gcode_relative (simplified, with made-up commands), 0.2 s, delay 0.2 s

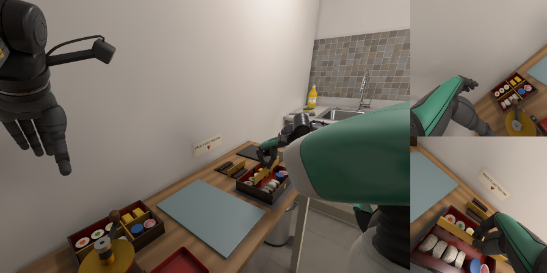R 497 -333 95, 3 -4 -100, 100 7 3, 0, tips 15 40 125, 24 55 126, 7 55 126, -10 41 60, -22 40 54. L 541 301 348, 1 0 -100, -100 0 -1, 96, tips 15 12 123, 21 -106 124, 4 -106 125, -13 -107 122, -28 -104 102. Camera 130 309 488, 71 -61 -34, -66 -75 -5

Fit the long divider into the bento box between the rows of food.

T1 G91 G1 X-0.6 Y2.2 Z-2.1 A0.6 B-0.2 C0.1 S0.0
